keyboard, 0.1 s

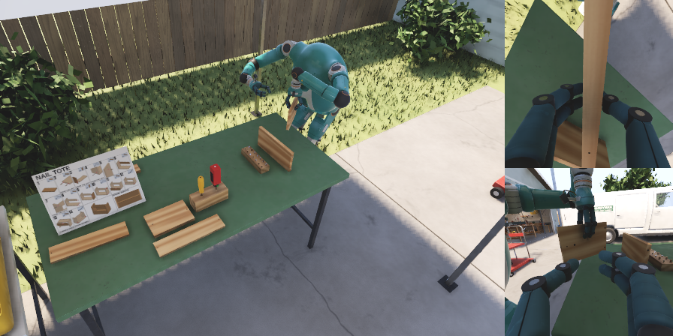R 154 1174 1998, 64 1 -77, -77 0 -64, 28, tips 0 -23 146, 12 22 147, -12 22 147. L 314 1168 1823, 1 100 0, 95 -1 -33, 11, tips 0 17 145, 12 -12 147, -12 -11 146. Base. Camera 1359, 3 68 73, 100 -5 0

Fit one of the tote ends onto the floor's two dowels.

L> x11 B 5 12 0.0
